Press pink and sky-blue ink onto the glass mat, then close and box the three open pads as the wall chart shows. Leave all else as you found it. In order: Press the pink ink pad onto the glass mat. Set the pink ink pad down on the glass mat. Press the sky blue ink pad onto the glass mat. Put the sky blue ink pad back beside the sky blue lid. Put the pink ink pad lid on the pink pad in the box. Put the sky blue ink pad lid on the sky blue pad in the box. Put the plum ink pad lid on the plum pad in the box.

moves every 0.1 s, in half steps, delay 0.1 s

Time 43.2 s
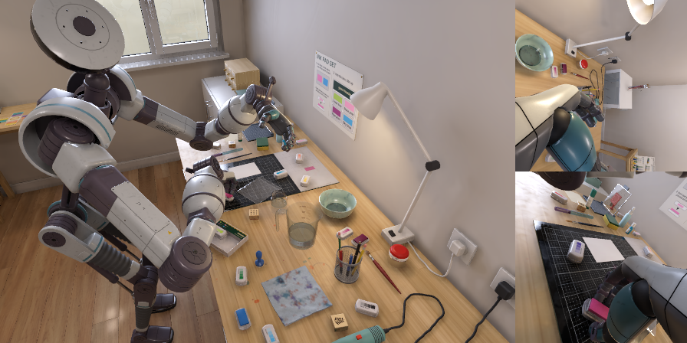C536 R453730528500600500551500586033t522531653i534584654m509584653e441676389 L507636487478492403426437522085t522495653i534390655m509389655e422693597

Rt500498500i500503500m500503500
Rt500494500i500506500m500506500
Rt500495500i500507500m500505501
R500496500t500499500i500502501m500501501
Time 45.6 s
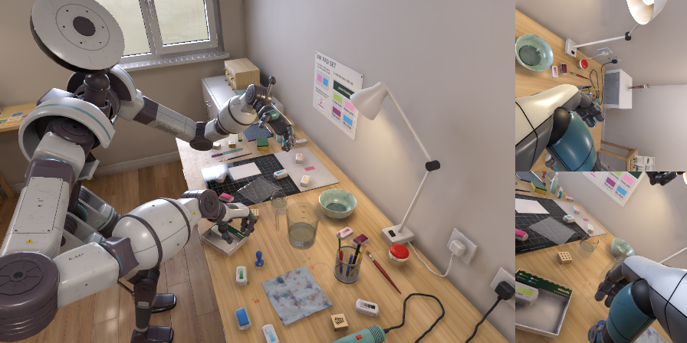C536 R472705439502600501580497559043t522526653i534589654m509590655e388624332 L507636487478492403426437522085t522495653i534390655m509389655e422693597

R508504393500514500500
R508510393500514500500
R510522394500514500500
R509532395500512500500
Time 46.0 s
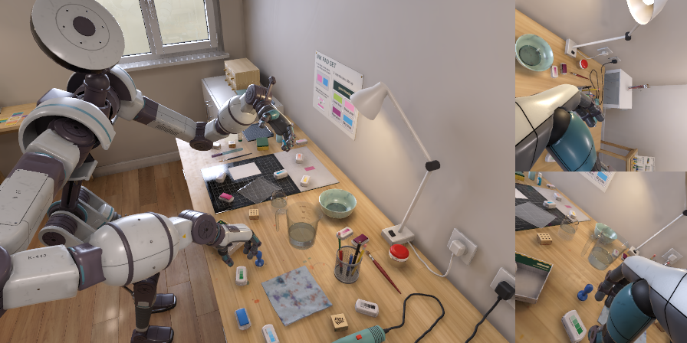C536 R475707416503600502586497551043t522526653i534589654m509590655e373612329 L507636487478492403426437522085t522495653i534390655m509389655e422693597

R508540400500512500500e468482497
R509546403498514499500
R509548403498514499500
R506550406500512500500
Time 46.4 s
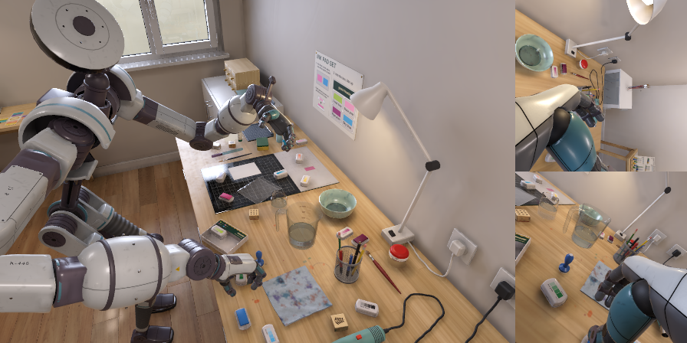C536 R477716394503600501591497542043t522526653i534589654m509590655e367608328 L507635487478492403426437522085t522495653i534390655m509389655e422693597

R505538425500510500500
R505526449498506499500
R503512475
R501502491
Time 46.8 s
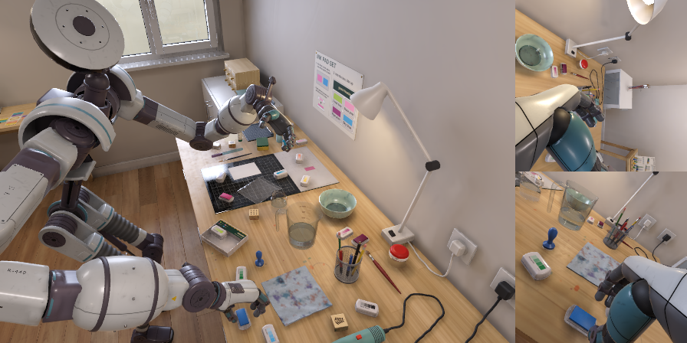C536 R478723380503600501593497537043t522526653i534589654m509590655e366607328 L507636487478492403426437522085t522495653i534390655m509389655e422693597

hold
hold
R495506511500504500500
R489512522500508500500
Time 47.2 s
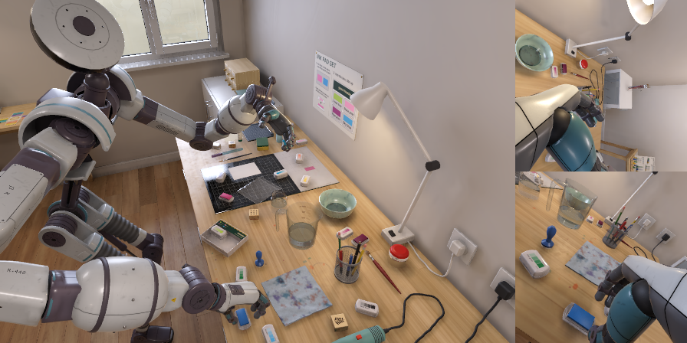C536 R478723380503600501593497537043t522526653i534589654m509590655e366606328 L507636487478492403426437522085t522495653i534390655m509389655e422693597

R488520523500510500500
R489528519500508500500
R495532511
R499530504
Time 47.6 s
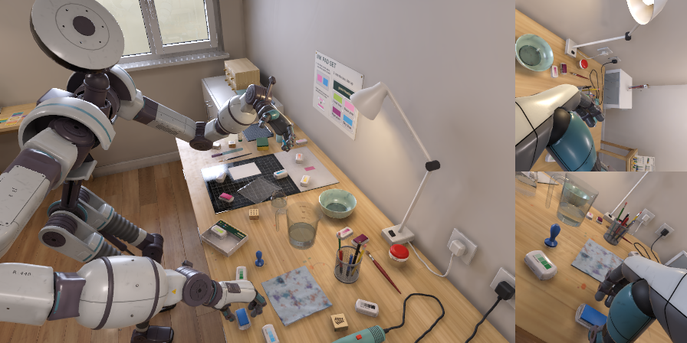C536 R476728384503600501595497531043t522526653i534589654m509590655e367609328 L507636487478492403426437522085t522495653i534390655m509389655e422693597

R500526500
R498518499
hold
R500504500
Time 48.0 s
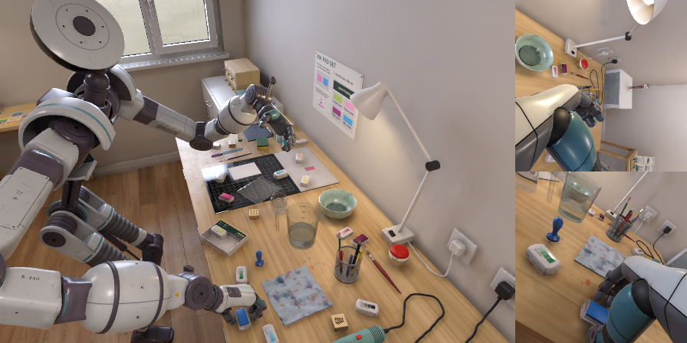C536 R476733384503600501595497531043t521526653i534589654m509590655e369611328 L507636487478492403426437522085t522495653i534390655m509389655e422693597

hold
R500504500
Rt500502500i500499500m500498500
R500498500t500505500i500496500m500495500
R500494500
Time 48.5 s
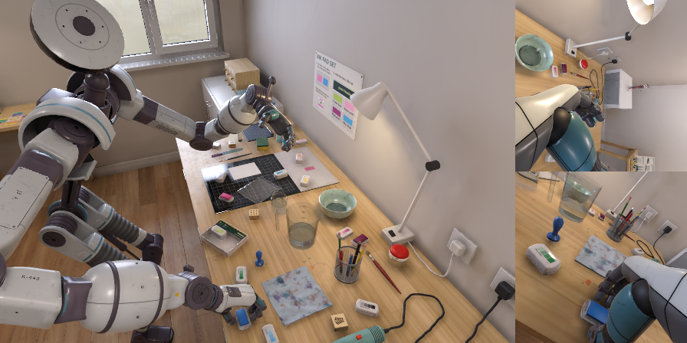C536 R476733384503600501595497531042t521526653i534589654m509589655e369611328 L507636487478492403426437522085t522495653i534390655m509389655e422693597

Rt500504500i500496500m500495500
R500496500t500504500i500496500m500495500
Rt500504500i500496500m500495500
Rt500504500i500496500m500495500
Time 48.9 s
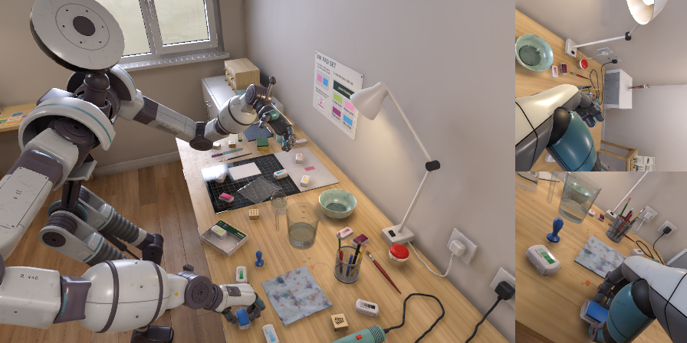C536 R476732384503600501595497531031t521532653i534584654m509583655e369611328 L507636487478492403426437522085t522495653i534390655m509389655e422693597

Rt500499500i500496500m501500500
Ri500496500
Rt500499500i500496500
Rt500503500i499500500m500498500
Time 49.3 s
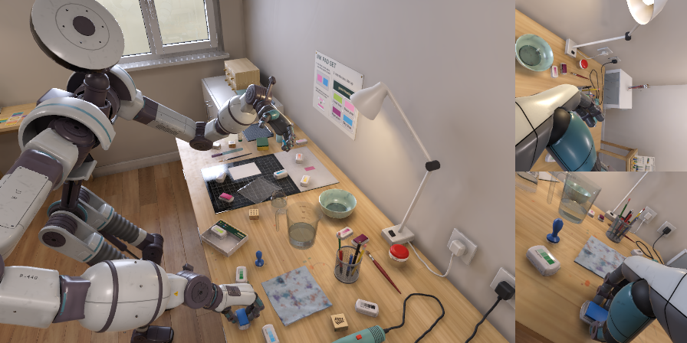C536 R476732384503600501595496531027t521532653i534579654m509581655e369611328 L507636487478492403426437522085t522495653i534390655m509389655e422693597

Rt501509498i499498499m499495498
Rt501513497i499496499m499493498
Rt501513497
Ri500495498m500493497
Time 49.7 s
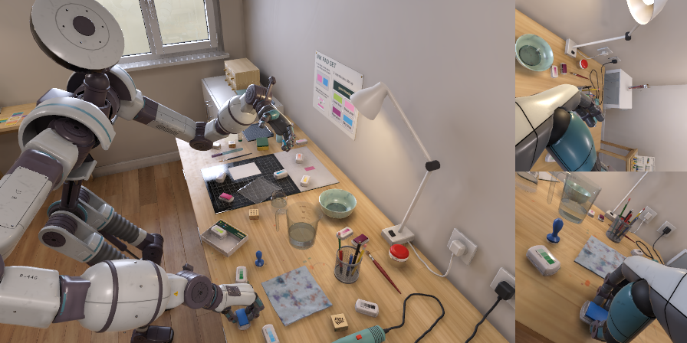C536 R476732384503600501595497531024t521535653i533579654m509580654e369611328 L507636487478492403426437522085t522495653i534390655m509389655e422693597

R500496500t501512497i500494498 Lt500499500i500501500m500501500
R502476501m500492497 L502508497502502501500
R504452505504500498500 L504516495503504500500
R508438523513498492500 L505526494503506500500
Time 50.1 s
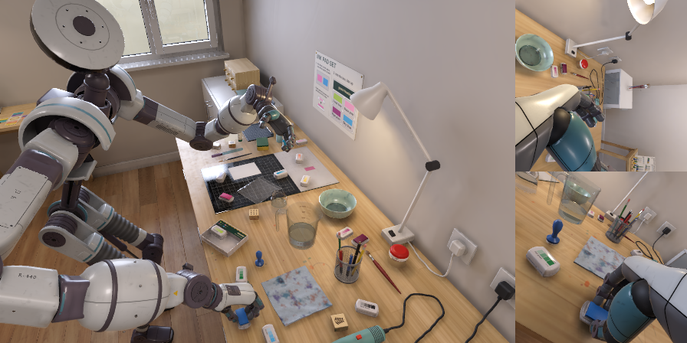C536 R476730385503600501595496531023t521535653i534578654m509580655e368610328 L507636487478492403426436522084t522494653i534390655m509390655e422693597

R514436545523494485500 L505532494503508502500
R520438558530494482500 L506534492503508502500
R523440561533494482500 L507534490504508501500
R523442561534494480500 L507536490506508502500
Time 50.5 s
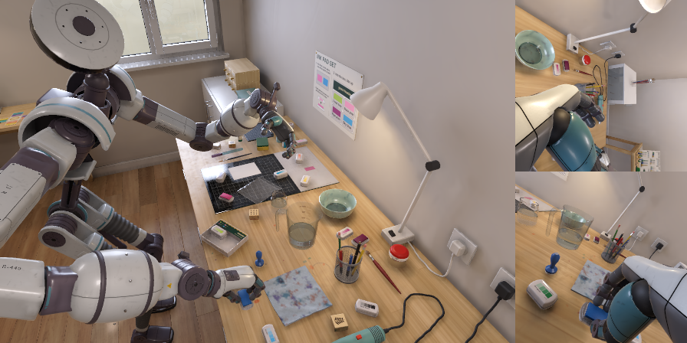C536 R479716393512598516593483532021t521536653i534578654m509578654e364605328 L507643486472494404428435525083t522494653i534390655m509390655e422694596

R522444562534494480500 L507536490506508502500
R522446562534494480500e510506500 L507534490503508502500
R523448561534494480500e517508500 L507534490503508502500
R524448559534496480500 L507536490503508502500
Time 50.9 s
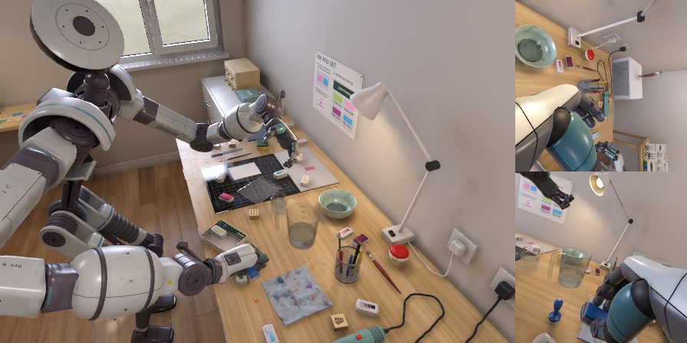C536 R483704406522590537589466530021t521536653i534578654m509578654e365605328 L509650484467497406430434526083t522494653i534390655m509390655e423694594

R521450560536496481500 L505534489503508502500
R521450557536496481500 L504532488503508502500
R521452557536498481500 L501526486503508502500
R521454557536498484500 L498522482
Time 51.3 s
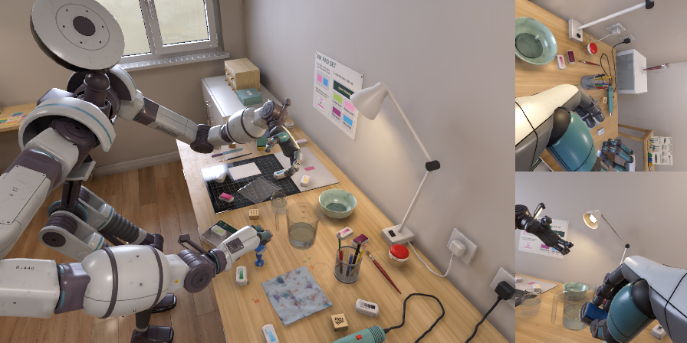C536 R489690421533572561581445521021t521536653i534578654m509578654e369609328 L510658481461498408434432530083t522494653i534390655m509390655e424694591

R520456554536498484500 L497516480502504501500
R520458551536500484500 L494512481
R519460553536500484500 L491506481
R519462553538500485500 L491504481
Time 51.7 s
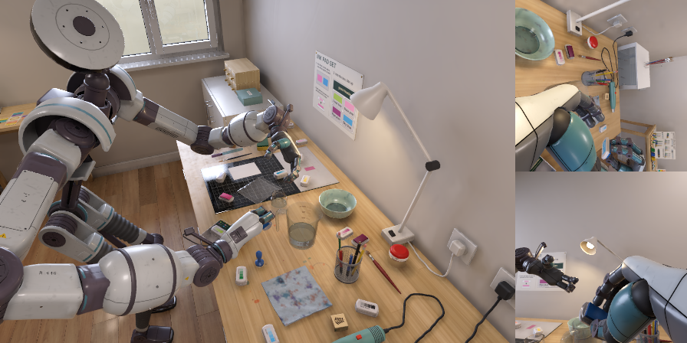C536 R493679434539550578574433505021t521536653i534578654m509578654e376616329 L509662477458498409435431531083t522494653i534390655m509390655e425694589

R520462551538500485500 L491500481
R520464551538502485500 L493500483
R520464551537502487500 L492500484
R522466558537502490500 L492500484
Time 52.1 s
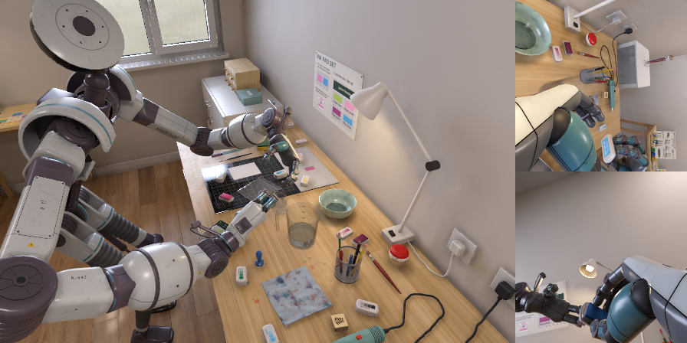C536 R497670445543523587567427486021t521536653i534578654m509578654e386627332 L507662473458499409435431531083t522494653i534390655m509390655e425695587

R526468563534502490500 L490500483
R525480558523502492500e558552529 L492500487
R520494544 L496500492
R512498524
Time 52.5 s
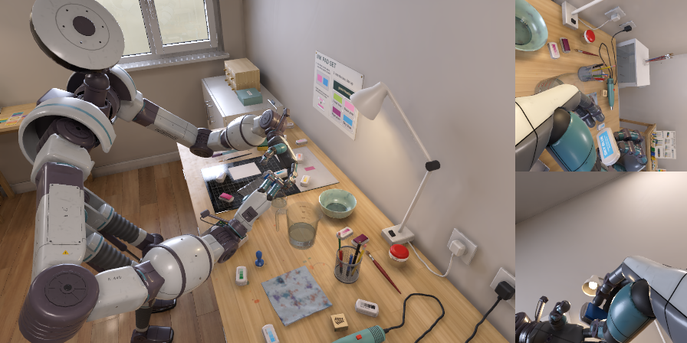C536 R502662458545499589562428469021t521536653i534578654m509578654e398639338 L505662470458499409435430531083t522494653i534390655m509390655e425696586

hold
hold
hold
hold
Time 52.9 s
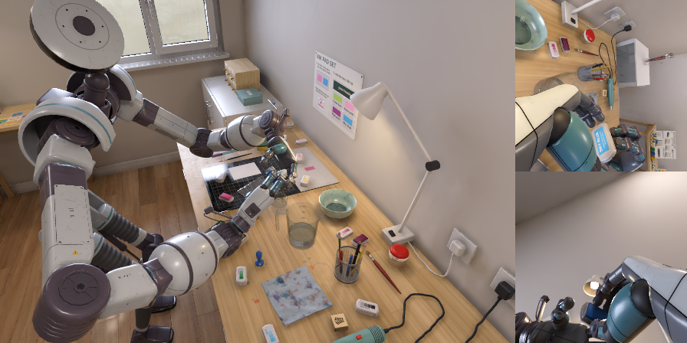C536 R503662461545498589562428468021t521536653i534578654m509578654e400641339 L505662469458499409435431531083t522494653i534390655m509390655e425696585

hold
L501506496496494499500t500496500i500502500m500503500
L500510493491488499500t500495500i500504500m500505500
L497508493t500495500m500505500
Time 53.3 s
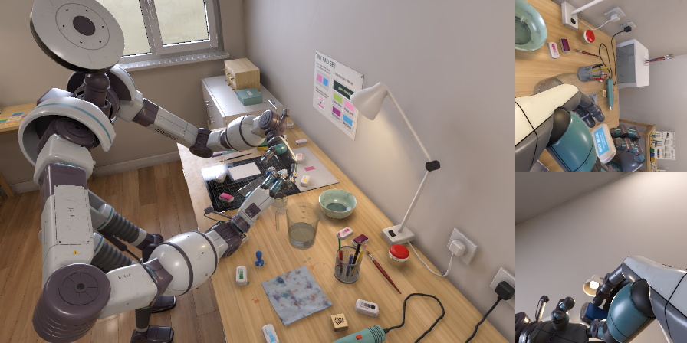C536 R503662461545499589562428468021t521536653i534578654m509578654e400641339 L506662469459498409434431531082t522493653i534391655m509391655e424697585

Lt500495500i500504500m500505500
L500500500t500496500i500504500m500505500
Lt500496500i500504500m500505500
Lt500496500i500504500m500505500
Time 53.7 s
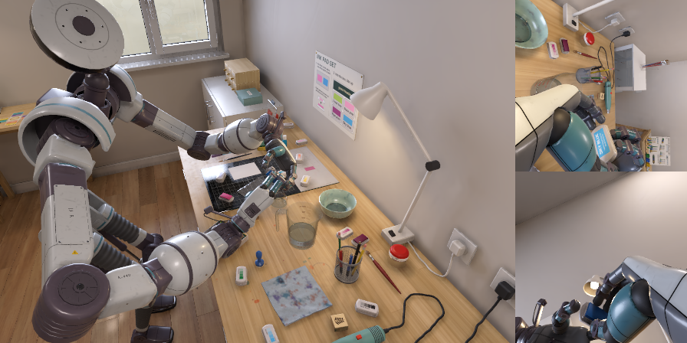C536 R503662461545499589562428468021t521536653i534578654m509578654e400641339 L505663468463495407433432530070t522487653i534396655m509397655e421699585

Lt500496500i500505500m500505500
Lt500501500i500505500m500506500
Li500505500m500500499
Lt500495500i500502500m500502499
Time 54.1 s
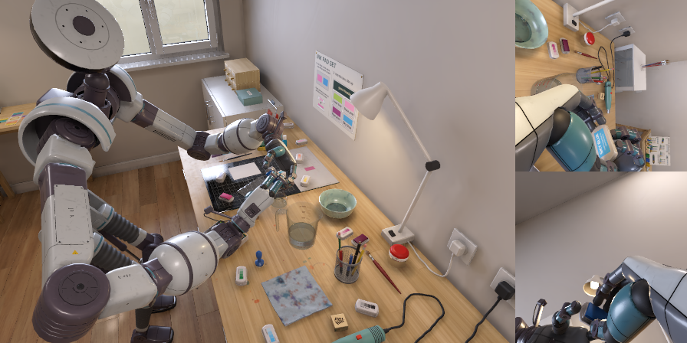C536 R503662461545499589562428468021t522536653i534578654m509578654e400641339 L505663468463495407433432530063t522485653i534401655m509402655e421699585

Lt500484499i499504499m500506498
Lt501476497i499509499m500511498
Lt501476496i499511498m500512497
Lt501475496i499513498m500513497
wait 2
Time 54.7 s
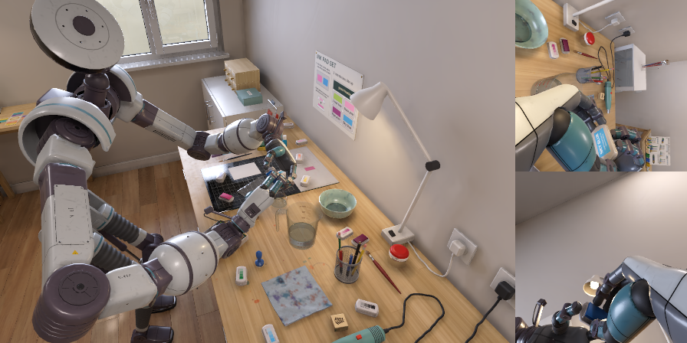C536 R503662461545499589562428468021t522536653i534578654m509578654e400641339 L505663468462495407433432530060t522483653i534402654m509403654e421699585

hold
hold
L500500497
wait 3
Rt500506499i499497499m500497499 L500500500
Rt501500500i500499500m500499500 L500500503
Rt500499500i500501500m500501500
L502500504
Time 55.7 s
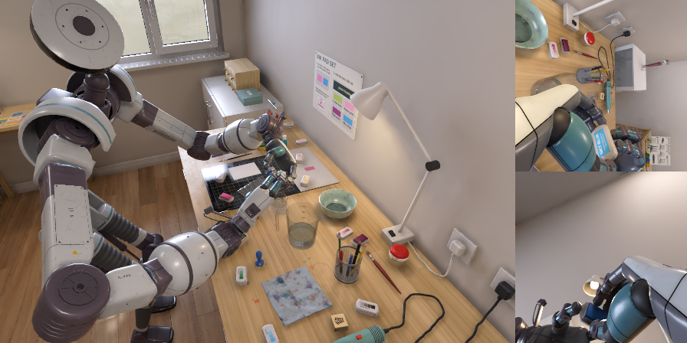C536 R503662461545499589562428468023t522535653i534578654m510578654e400641339 L505663469462495407433432531060t521483653i534403654m509403654e421699585

Rt500499500i500502500m500501500 L508502516
Rm500502500 L515504533501498498500
Rt500495500i500506500m500506500 L526510553509500494500
Rt500492500i500509500m500510500 L534518566519500491500
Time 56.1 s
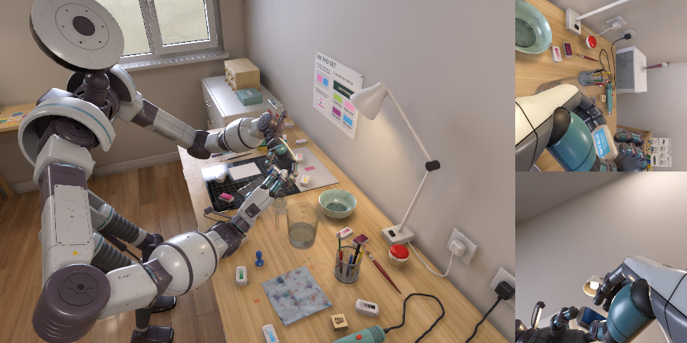C536 R503662461545498589562428468026t522534653i534580654m510580654e400641339 L508664473463497407432432529060t521483653i534403654m509403654e421699587

Rt500489500i500512500m500512500 L539526572525500489500
Ri500509500m500509500 L541532574532502486500
L543532573535502486500
R500500500i500502500 L542530572534500483500e522448548
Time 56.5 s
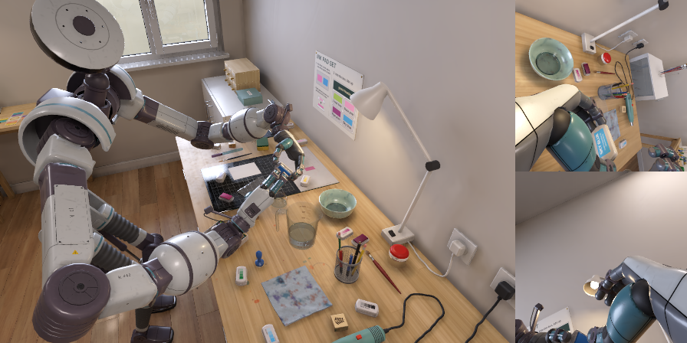C536 R503662461545499589562428468049t521523653i534592654m510593654e400641339 L516671489463519409427434516060t521483653i534403654m509403654e424691596

L542534572534500483500t503475496
L542532572534502483500
L542532572536502484500
L542534572536500484500
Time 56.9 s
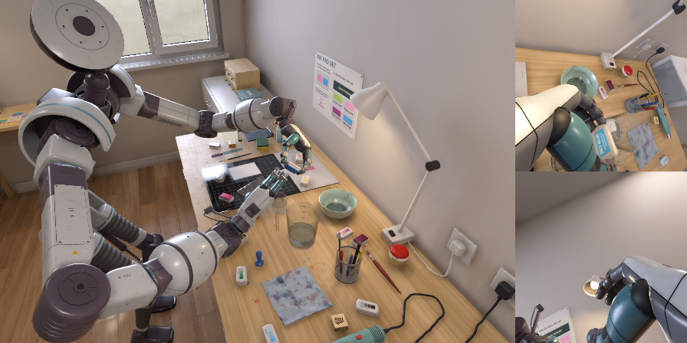C536 R503662461545499589562428468051t521522653i534593654m510594654e400642339 L525679506466545418420441501060t522483653i534403654m509403654e428681605

L542534572533500485500
L541534569533500485500
L540534568534500483500
L540534568534500483500
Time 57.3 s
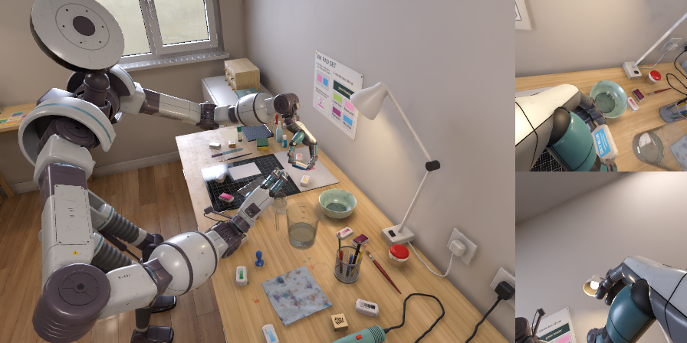C536 R503662461545499589562428468051t521522653i534593654m510594654e400642339 L534688522471568432414451487059t523483653i534403654m509403654e430673611

L539536570536500484500
L541534569536502484500
L540536568534502483500e504474518
L540538568534500483500
